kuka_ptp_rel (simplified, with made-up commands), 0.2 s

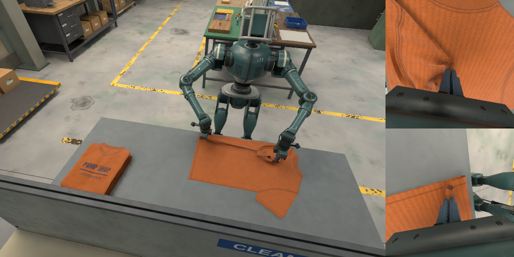R joints 75 35 -103 74 -84 79 -52, 458 -226 839, -31 1 -95, -95 1 31, 2. L joints 72 31 -92 59 -97 73 -62, 570 247 852, -1 -1 -100, 100 -2 -1, 3. Torso joints 461. Base. Camera 1468 -164 1906, -71 -10 -70, -17 98 3

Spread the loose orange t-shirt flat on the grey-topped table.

R: PTP_REL {A1 -0.28, A2 -0.81, A3 0.09, A4 -1.72, A5 0.58, A6 0.57, A7 -0.96}
R: GRIP(0.4)
L: PTP_REL {A1 -0.33, A2 -1.39, A3 0.14, A4 -2.79, A5 0.24, A6 -0.31, A7 -1.42}
L: GRIP(4.1)
